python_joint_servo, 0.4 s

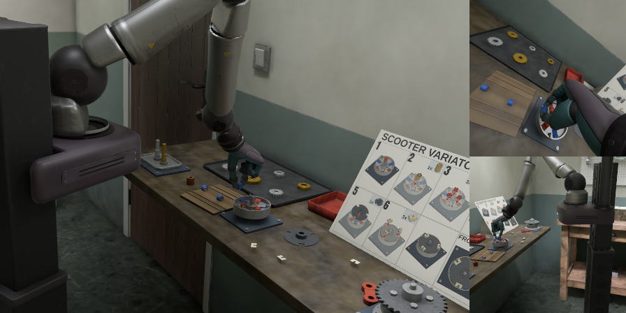R joints 44 55 30 118 20 -27 -35, 508 -97 93, 4 11 -99, 95 -30 0, 2, tips 15 34 124, 16 57 125, 6 45 63, -10 42 56, -22 42 51. Torso joints 848. Base. Camera -611 -820 624, 79 52 -33, 57 -82 7
arm.servo_j([0.764, 0.968, 0.516, 2.060, 0.346, -0.473, -0.604])
arm.gripper.move(0.002)
arm.move_thumb(0.015, 0.034, 0.124)
arm.move_index(0.016, 0.057, 0.125)
arm.move_middle(0.006, 0.045, 0.063)
arm.move_ring(-0.010, 0.042, 0.056)
arm.move_little(-0.022, 0.042, 0.051)
torso.move(0.848)
base.move(0.000, 0.000, 0.000)

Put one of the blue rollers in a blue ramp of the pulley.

arm.servo_j([0.730, 0.991, 0.459, 2.020, 0.395, -0.497, -0.645])
arm.gripper.move(0.000)
arm.move_thumb(0.016, 0.044, 0.120)
arm.move_index(0.018, 0.046, 0.122)
arm.move_ring(-0.011, 0.043, 0.055)
